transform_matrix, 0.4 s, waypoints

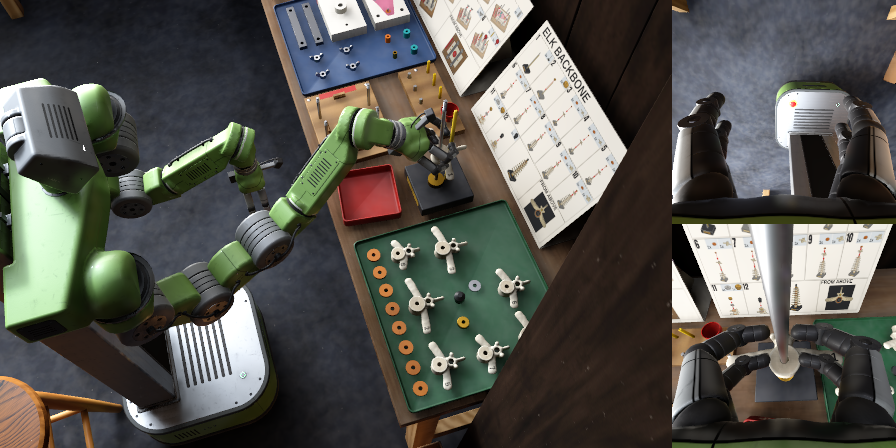R 789 1 992, 80 -2 -60, -2 -100 0, 20, tips 18 -21 129, 18 15 128, -18 24 131, -18 -23 130. L 342 184 715, 0 0 -100, 0 -100 0, 126, tips 18 74 147, 18 -74 147, -18 -74 147, -18 74 147. Base. Camera 401 -746 2196, 7 47 -88, 96 -28 -7
right matrix: 0.603 -0.019 0.797 0.789 -0.012 -1.000 -0.015 0.001 0.797 0.000 -0.604 0.992; gripper: 0.020; thumb: 0.018 -0.021 0.129; index: 0.018 0.015 0.128; middle: -0.018 0.024 0.131; ring: -0.018 -0.023 0.130
left matrix: 1.000 0.001 0.000 0.342 0.001 -1.000 -0.002 0.184 0.000 0.002 -1.000 0.715; gripper: 0.126; thumb: 0.018 0.074 0.147; index: 0.018 -0.074 0.147; middle: -0.018 -0.074 0.147; ring: -0.018 0.074 0.147
base: 0.000 0.000 0.000

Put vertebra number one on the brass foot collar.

right matrix: 0.604 -0.020 0.797 0.788 -0.012 -1.000 -0.016 0.001 0.797 0.000 -0.604 0.916; middle: -0.018 0.017 0.128; ring: -0.018 -0.016 0.128
left matrix: 1.000 0.001 0.000 0.342 0.001 -1.000 -0.001 0.184 0.000 0.001 -1.000 0.715
